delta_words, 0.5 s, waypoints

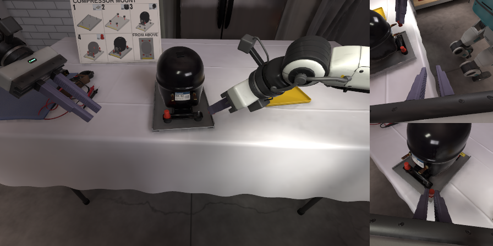R 88 322 402, -41 77 50, 78 0 63, 14. L -237 287 343, 68 72 -15, -22 0 -98, 25. Base. Head 3 44. Camera 1168, 0 69 72, 100 0 0

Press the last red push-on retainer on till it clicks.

R left 13 down 1 near 3 tipaway 0 close 14 L right 0
